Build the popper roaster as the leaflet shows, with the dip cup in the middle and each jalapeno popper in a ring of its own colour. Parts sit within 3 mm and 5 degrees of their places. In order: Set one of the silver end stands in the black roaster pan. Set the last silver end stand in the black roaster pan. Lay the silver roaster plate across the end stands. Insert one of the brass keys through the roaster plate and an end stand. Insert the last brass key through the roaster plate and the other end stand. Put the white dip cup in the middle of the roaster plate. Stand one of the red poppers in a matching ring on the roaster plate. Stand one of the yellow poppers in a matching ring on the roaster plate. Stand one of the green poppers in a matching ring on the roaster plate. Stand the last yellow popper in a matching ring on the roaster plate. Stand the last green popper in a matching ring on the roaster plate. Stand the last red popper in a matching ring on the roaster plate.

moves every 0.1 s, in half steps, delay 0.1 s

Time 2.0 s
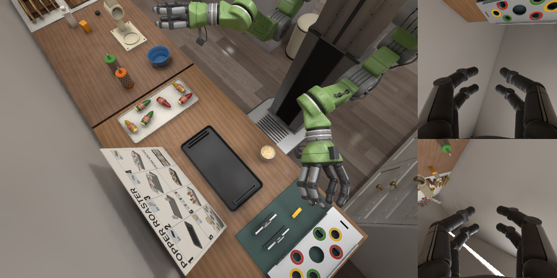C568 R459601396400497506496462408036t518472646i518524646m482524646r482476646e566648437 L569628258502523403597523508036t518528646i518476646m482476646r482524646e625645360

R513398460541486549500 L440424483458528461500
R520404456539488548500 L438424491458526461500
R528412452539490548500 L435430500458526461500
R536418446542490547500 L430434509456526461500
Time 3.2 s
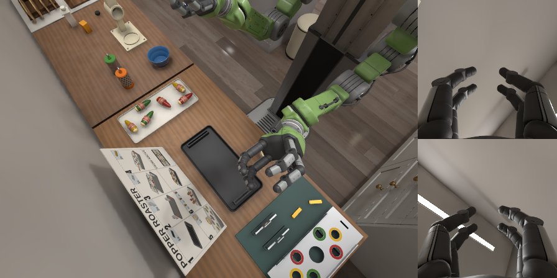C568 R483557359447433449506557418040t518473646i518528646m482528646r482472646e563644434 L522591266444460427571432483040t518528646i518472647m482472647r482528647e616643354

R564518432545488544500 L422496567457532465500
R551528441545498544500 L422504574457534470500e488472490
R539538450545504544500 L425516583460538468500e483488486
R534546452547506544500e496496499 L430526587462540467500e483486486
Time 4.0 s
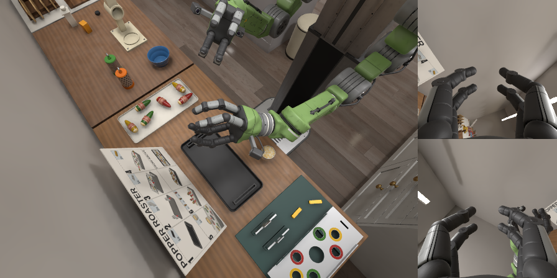C568 R503575332484466407456587476040t518473646i518528646m482528647r482472646e561640433 L491598297405472486524406523040t518528646i518472647m482472647r482528647e611636350

R486582491550508533500 L504554493451500461500
R479586500553508532500e487500494 L543562451458496455500
R470582522554508528500e485500495 L569568421463494452500e512492489
R461576550556510522500e485496501 L574568414465494451500
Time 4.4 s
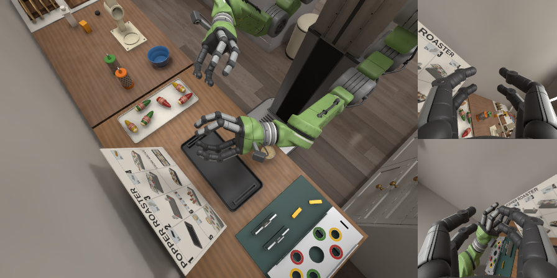C568 R499595331483500402435575512040t518473646i518528646m482528647r482472646e560638433 L495612291401498490496417555040t518528646i518472647m482472647r482528647e612634348

R456574566559510519500e483492501 L574568414463494450500
R452572571560512517500e478494495 L572568418463494450500
R452574571560512517500e485500495 L570570419463492450500e505482477
R452574571560512517500 L568570419463492450500
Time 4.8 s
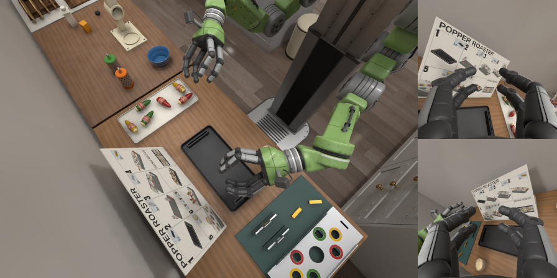C568 R489613345472538412428552546040t518473646i518528646m482528647r482472646e557638433 L511629272407531481466442574040t518528646i518472647m482472647r482528647e615632342

R453574569560512517500 L568568419463492450500
R453576567559512519500 L570570418463492450500
R463564557550510516500 L560560431469494459500
R475544540536506512500 L543544451477496467500
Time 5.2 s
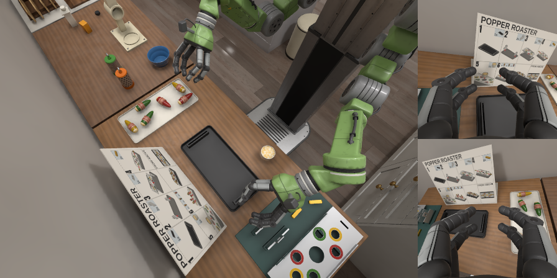C568 R477630361458566438428517568040t518473646i518528647m482528647r482472646e555636432 L527645253424555465448480583040t518528646i518472647m482472647r482528647e616630338

R483532528525504508500 L530530465482496477500
R487524521519504506500 L522522476487496483500
R493514515511504504500 L515514486493496489500
L506504496497498497500
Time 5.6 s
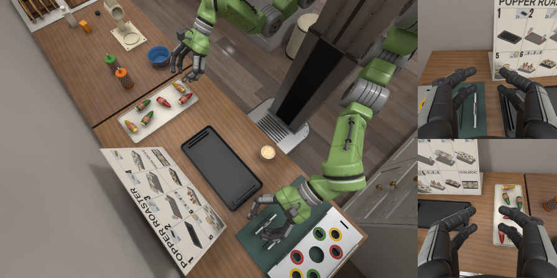C568 R473637366453574452430502571040t518473646i518528646m482528647r482472646e554637432 L533652246433561457445498583040t518528646i518472647m482472647r482528647e616631336

hold
R502498501500500500500
hold
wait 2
R501498503 L503496505
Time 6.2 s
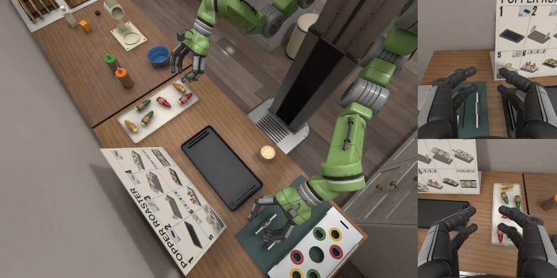C568 R473637367452574453431500572040t518473646i518528647m482528647r482472646e554637431 L533653245435561456444500583040t518528646i518472647m482472647r482528647e616631336

hold
hold
hold
L510512501501498496500t500497500i500503500m500503500r500497500
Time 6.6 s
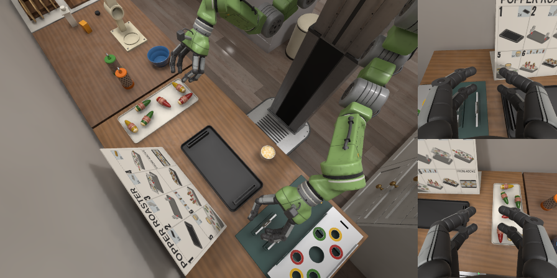C568 R473637367452574453431500572040t518473646i518528647m482528647r482472646e554637431 L534652245435561456444500583040t518528646i518472647m482472647r482528647e616631336

R501498503 L522532503504496495500t500495500i500505500m500505500r500495500
L537550503506494494500i500505500m500505500r500495500
L545562504507492492500t500495500i500505500m500505500r500495500
L543560503505492491500t500497499i500504499m500504499r500496499
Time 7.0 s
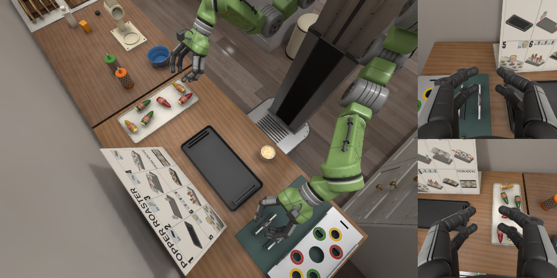C568 R473637367452574453431500572040t518473646i518528646m482528647r482472646e554637431 L539661245439566456441500581030t518524646i518477647m482477647r482523647e617632338

L537550503505494491500t500489496i500517494m500517494r500483494
L524534504504496495500t500498500i500504499m500504499r500496499
L516522503503496497500t500491498i500513496m500513496r500487496
Lt500504502i500493503m500493503r500507503
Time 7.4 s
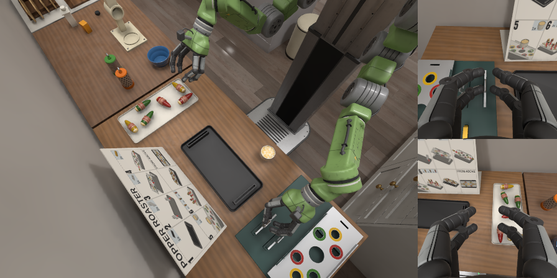C568 R473637367452574453431500572040t518473646i518528647m482528647r482472646e554637431 L546671246444570456438500578014t518517645i518487644m482487644r482513644e620635340

hold
L501498503i500491503m500491503r500509503
hold
hold
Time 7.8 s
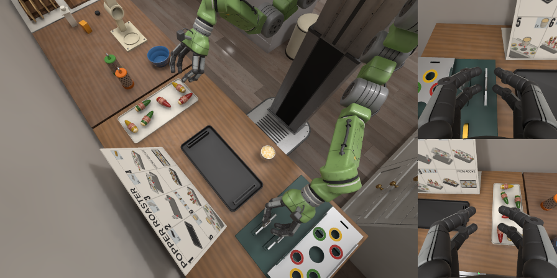C568 R473637367452574453431500572040t518473646i518528647m482528647r482472646e554637431 L547672246445571456437500578021t518519646i518482646m482482646r482518646e620636340

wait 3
L502518501
L504540501
L504550501
L504552501
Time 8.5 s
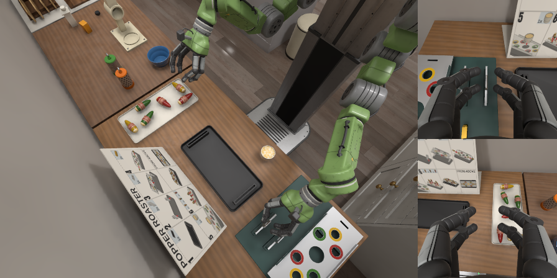C568 R473637367452574453431500572040t518473646i518528647m482528647r482472646e554637431 L547676246445571456437500578023t518520646i518481646m482481646r482519646e620637340

L502542501
L502526501
L501512503
hold
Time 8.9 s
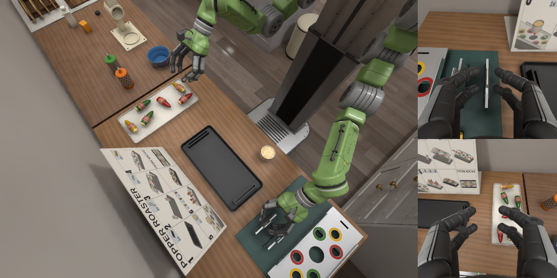C568 R473637367452574453431500572040t518473646i518528647m482528647r482472646e554637431 L547686246445571456437500578023t518520646i518481646m482481646r482519646e620640340

hold
Lt500498500i500502500m500502500r500498500
Lt500496500i500505500m500505500r500495500
hold
Lt500496500i500505500m500505500r500495500
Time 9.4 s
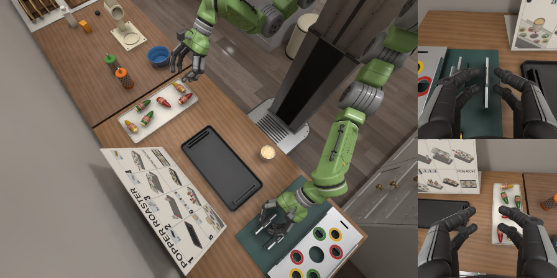C568 R473637367452574453431500572040t518473646i518528646m482528647r482472646e554637431 L547686246445571456437500578020t518518646i518482646m482482646r482518646e621640340

Lt500496500i500505500m500505500r500495500
Lt500496500i500505500m500505500r500495500
Lt500496500i500505500m500505500r500495500
Lt500496500i500505500m500505500r500495500
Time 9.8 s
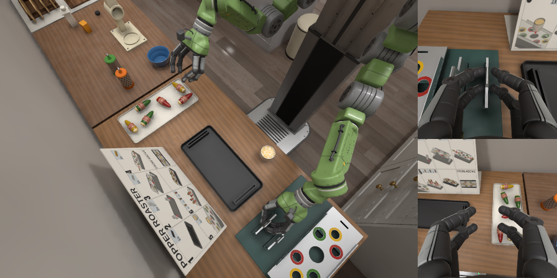C568 R473637367452574453431500572040t518473646i518528647m482528647r482472646e554637431 L547686246445571456437500578008t518513646i518488647m482488647r482512647e621640340

Lt500496500i500505500m500505500r500495500
Lt500496500i500505500m500501500r500499500
Lt500496498i500507496m500507496r500493496
Lt500492495i500514492m500515492r500485492
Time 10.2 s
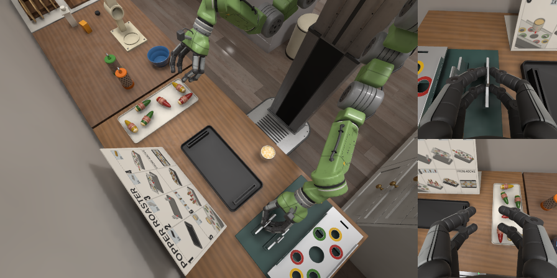C568 R473637367452574453431500572040t518473646i518528646m482528647r482472646e554637431 L547686246445571456437500578002t518510647i518491648m482491647r482509647e621640340

Lt500487493i500520489m500521489r500479489
Lt500488494i500518490m500519490r500481490
Li500518491m500519491
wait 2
L501480503
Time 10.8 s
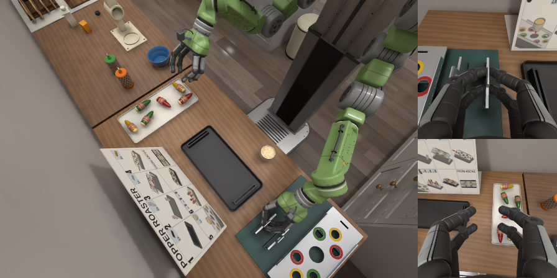C568 R473637367452574453431500572040t518473646i518528647m482528647r482472646e554637431 L547686246445571456437500578000t518509646i518493646m482492646r482508646e621640340

L499460504
L490450518
L476450534
L460460559
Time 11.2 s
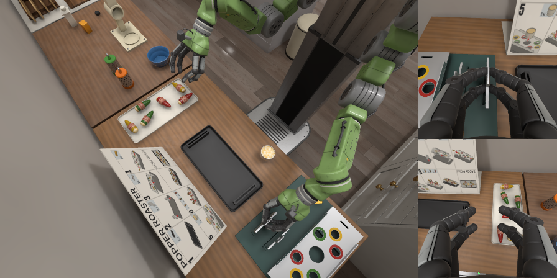C568 R473637367452574453431500572040t518473646i518528647m482528647r482472646e554637431 L546678248445571456437500578000t518509646i518493646m482492646r482508646e621638341

L447472575
L440486584
L437494585
L437498587
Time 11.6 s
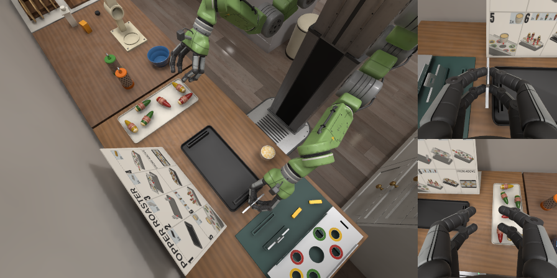C568 R473637367452574453431500572040t518473646i518528647m482528647r482472646e554637431 L534674264445571455437500578000t518509646i518493646m482492646r482508646e620637348

L438498587
L439498585
L439498585
L439500585
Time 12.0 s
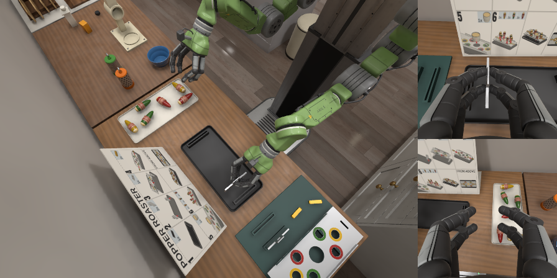C568 R473637367452574453431500572040t518473646i518528646m482528647r482472646e554637431 L520673283445571455437500578000t518509646i518493646m482492646r482508646e618637354

L439498585
L439498585
L439498585
L439498585
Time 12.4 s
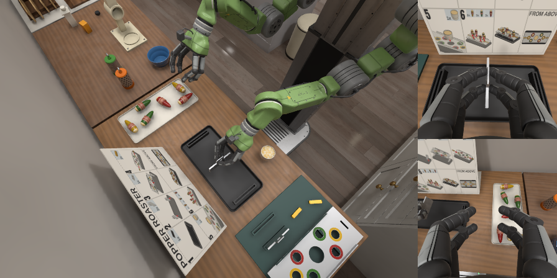C568 R473637367452574453431500572040t518473646i518528646m482528647r482472646e554637431 L506673302445571455437500578000t518509646i518493646m482492646r482508646e612637358

L439498585
L440498584
L445502581
L453510569
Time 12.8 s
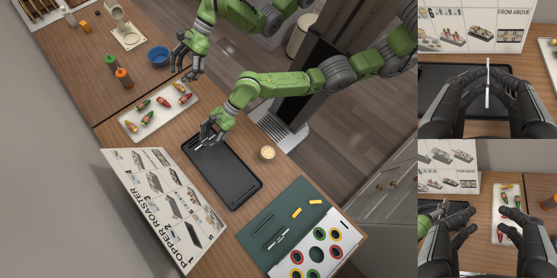C568 R473637367452574453431500572040t518473646i518528647m482528647r482472646e554637431 L492674320445571455437500578000t518509646i518493646m482492646r482508646e603635362

L464518554
L479520533
L490516518
L498508508
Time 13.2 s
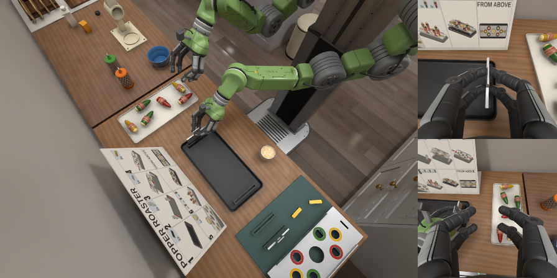C568 R473637367452574453431500572040t518473646i518528646m482528647r482472646e554637431 L484678330445571455437500578000t518509646i518493646m482492646r482508646e596634365

hold
hold
hold
hold
hold
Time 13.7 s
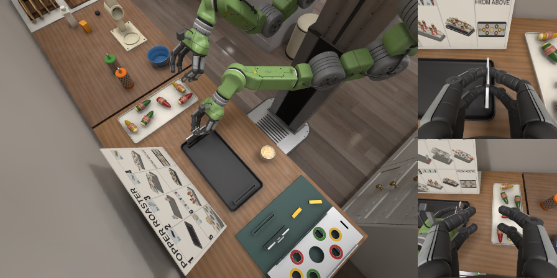C568 R473637367452574453431500572040t518473646i518528647m482528647r482472646e554637431 L484678331445571455437500578000t518509646i518493646m482492646r482508646e596634365

L505498497
hold
hold
hold
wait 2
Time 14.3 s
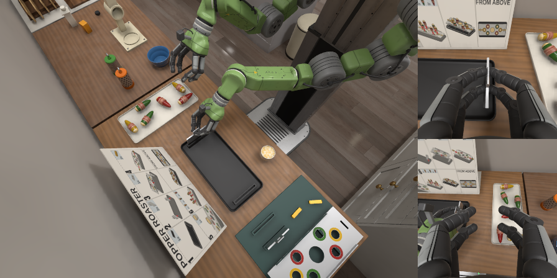C568 R473637367452574453431500572040t518473646i518528646m482528647r482472646e554637431 L484679331445571455437500578000t518509646i518493646m482492646r482508646e596635365

hold
L502500501502500501500
L503506499
L504508499502500501500
L504508499502498501500
L503508499502498501500
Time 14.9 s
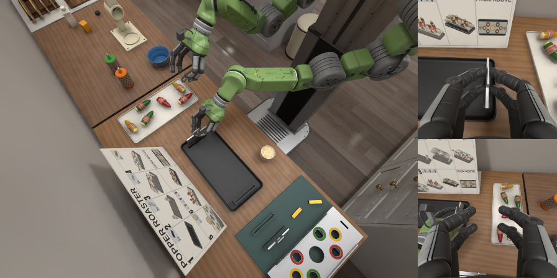C568 R473637367452574453431500572040t518473646i518528646m482528647r482472646e554637431 L485680330445571456437499578000t518509646i518493646m482492646r482508646e596635365

L503510499
L502510501
L504510501
L504508501
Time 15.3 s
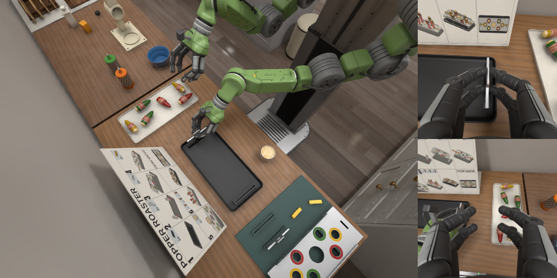C568 R473637367452574453431500572040t518473646i518528647m482528647r482472646e554637431 L484683330445571456436498577000t518509646i518493646m482492646r482508646e596635365

L502508501
L502510501
L504510501
L504508501
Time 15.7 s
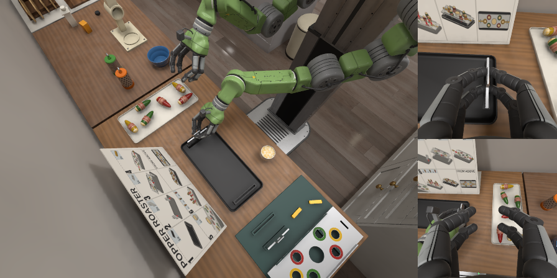C568 R473637367452574453431500572040t518473646i518528646m482528647r482472646e554637431 L484685330445571456436498577000t518509646i518493646m482492646r482508646e596636365

L502508501
L502510501
L503506499
hold
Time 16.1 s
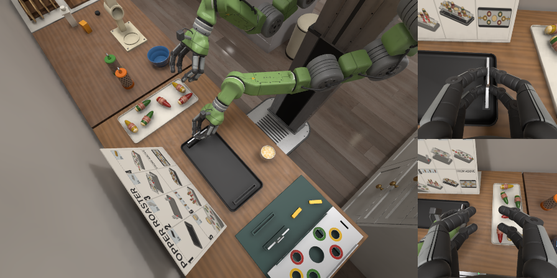C568 R473637367452574453431500572040t518473646i518528647m482528647r482472646e554637431 L484687330445571456437498577000t518509646i518493646m482492646r482508646e596637365

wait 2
L502500501
L502498501t500491496i500513494m500514493r500486494
Lt500497499i500504498m500505498r500495498
Lt500501500i500499500m500499500r500501500
Lt500501500i500499500m500499500r500501500
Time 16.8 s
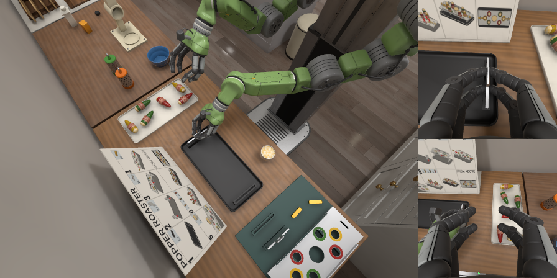C568 R473637367452574453431500572040t518473646i518528647m482528647r482472646e554637431 L484687330445571456436498577000t518509646i518493646m482492646r482508646e596637365

L503498499t500502500i500499500m500499500r500502500
Lt500502500i500498500m500498500r500502500
Lt500506500i500493500m500493500r500506500
Lt500509500i500490500m500490500r500509500
Lt500507500
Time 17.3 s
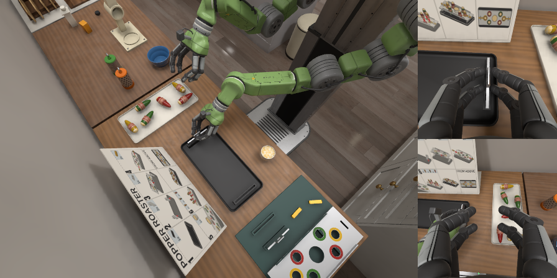C568 R473637367452574453431500572040t518473646i518528647m482528647r482472646e554637431 L484687330445571456436498577011t518515646i518487646m482487646r482513646e596637365

hold
hold
hold
Li500499500
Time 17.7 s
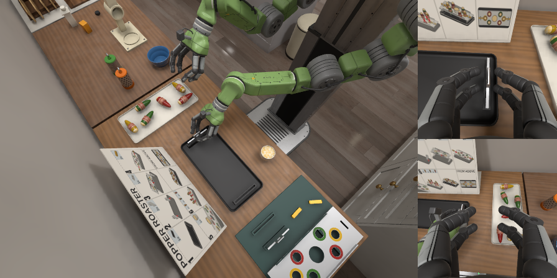C568 R473637367452574453431500572040t518473646i518528647m482528647r482472646e554637431 L484687330445571456436498577023t518520646i518481646m482480647r482519646e596637365

hold
hold
hold
L504478501
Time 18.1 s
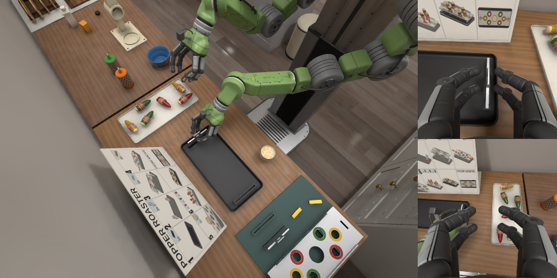C568 R473637367452574453431500572040t518473646i518528647m482528647r482472646e554637431 L484687330445571456436498577024t518520646i518480646m482480647r482520646e596637365

L505456497
L516440484
L530436465
L546450441
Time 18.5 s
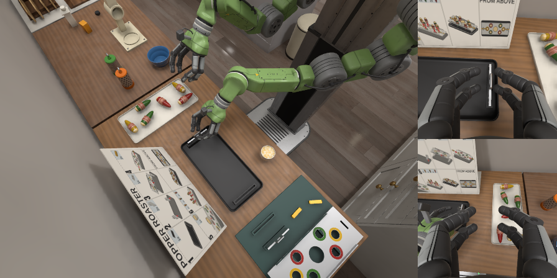C568 R473637367452574453431500572040t518473646i518528646m482528647r482472646e554637431 L486677328445571456437498577024t518520646i518480646m482480647r482520646e597635364

L558468424
L565486416
L567494414
L567498414
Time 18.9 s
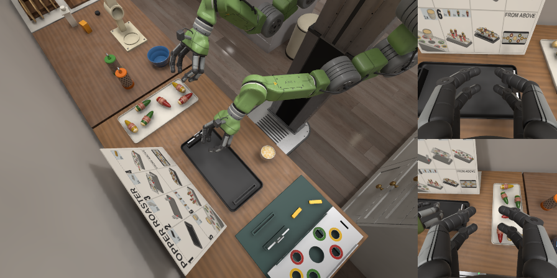C568 R473637367452574453431500572040t518473646i518528646m482528647r482472646e554637431 L499672311445571457437498577024t518520646i518480646m482480647r482520646e606635360

L565498416498500499500
L564500418
L564500418
L567500416
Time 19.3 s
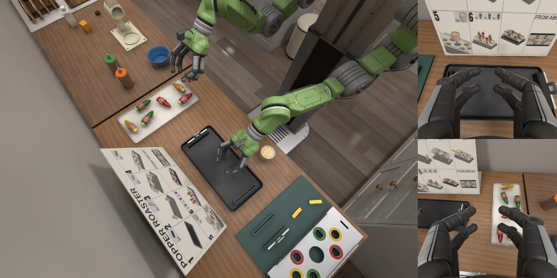C568 R473637367452574453431500572040t518473646i518528647m482528647r482472646e554637431 L513671292445571457437499578024t518520646i518480646m482480647r482520646e614636357

L567498416
L567498416
L565498416498500499500
L565498416
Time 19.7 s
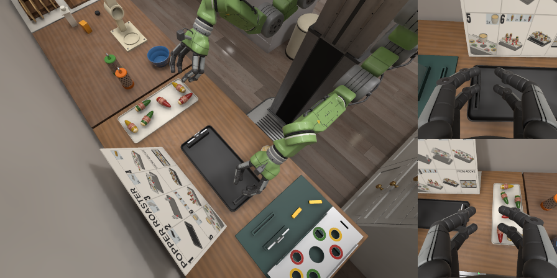C568 R473637367452574453431500572040t518473646i518528647m482528647r482472646e554637431 L527672274445571457437499578024t518520646i518480646m482480647r482520646e618637353

L564498418
L566500418
L566500418
L564498418498498499500
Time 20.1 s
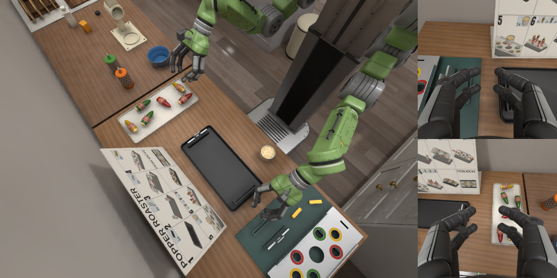C568 R473637367452574453431500572040t518473646i518528647m482528647r482472646e554637431 L541672255445571457437499578024t518520646i518480646m482480647r482520646e620636346

L561498421
L555498432
L544496447
L531496464498500499500
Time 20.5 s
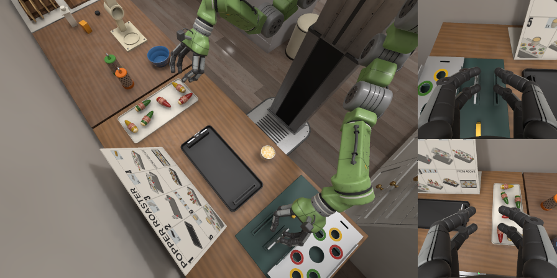C568 R473637367452574453431500572040t518473646i518528647m482528647r482472646e554637431 L553672240445571456437499578024t518520646i518480646m482480647r482520646e621634336

L519498479
L509498492
hold
hold
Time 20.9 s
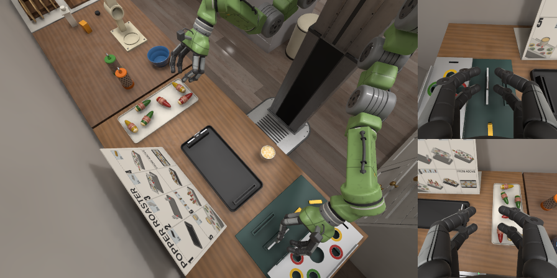C568 R473637367452574453431500572040t518473646i518528647m482528647r482472646e554637431 L557672234445571456437500578024t518520646i518480646m482480647r482520646e622634333

hold
hold
L499498504
hold
hold
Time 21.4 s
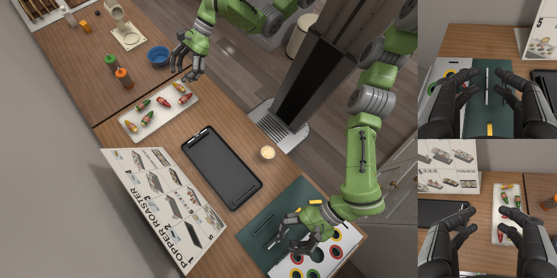C568 R473637367452574453431500572040t518473646i518528647m482528647r482472646e554637431 L557672234445571456437500578024t518520646i518480646m482480647r482520646e622634333

hold
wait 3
L501518503
L501540504
L499552502
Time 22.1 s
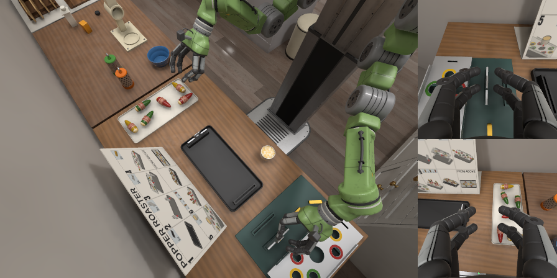C568 R473637367452574453431500572040t518473646i518528646m482528647r482472646e554637431 L557675234445571456437500578024t518520646i518480646m482480647r482520646e622634333

L499552502
L501540503
L501528503
L501512503
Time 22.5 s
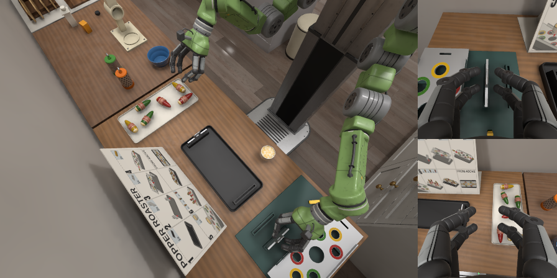C568 R473637367452574453431500572040t518473646i518528646m482528647r482472646e554637431 L557685234445571456437500578024t518520646i518480646m482480647r482520646e622638333

hold
L501498503
Lt500499500i500502500m500503500r500497500
Lt500496500i500504500m500505500r500495500
Li500504500
